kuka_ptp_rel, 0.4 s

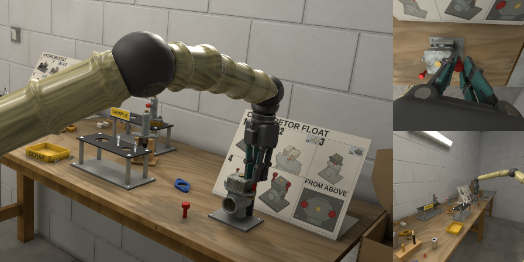R joints 124 23 39 65 -46 -76 -162, 939 -252 156, 1 0 -100, 7 -100 0, 18. Torso joints 562. Base. Camera 111 -1135 595, 55 79 -27, 83 -55 9

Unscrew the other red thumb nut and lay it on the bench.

PTP_REL {A1 -0.91, A2 0.92, A3 2.29, A4 -0.02, A5 -2.06, A6 -0.90, A7 -8.82}
GRIP(9.6)
SET_torso({t1 0.9})
